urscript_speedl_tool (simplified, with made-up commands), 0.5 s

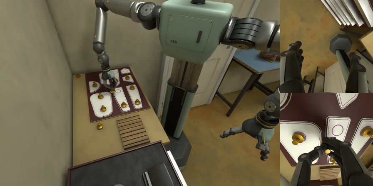R -205 742 874, 14 98 -10, 89 -8 44, 0, tips 0 -8 143, 23 -2 142, 0 10 146, -23 6 146. L 432 560 311, 0 100 1, -86 0 51, 126, tips 0 76 145, 23 -74 147, 0 -74 147, -23 -74 147. Base. Camera 1676, 1 67 74, 100 -2 0

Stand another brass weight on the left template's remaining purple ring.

right: speedl(in_tool([0.047, 0.073, 0.054, -0.03, 0.03, -0.20]), a=5)
right: rq_move(255)
right: set_thumb([0.000, 0.000, 0.000])
right: set_index([0.000, 0.000, 0.000])
right: set_middle([0.000, 0.000, 0.000])
right: set_ring([0.000, 0.000, 0.000])
left: speedl(in_tool([0.001, 0.000, 0.000, 0.00, 0.00, 0.00]), a=5)
left: rq_move(0)
left: set_thumb([0.000, 0.000, 0.000])
left: set_index([0.000, 0.000, 0.000])
left: set_middle([0.000, 0.000, 0.000])
left: set_ring([0.000, 0.000, 0.000])
set_base([0.000, 0.000, 0.000])
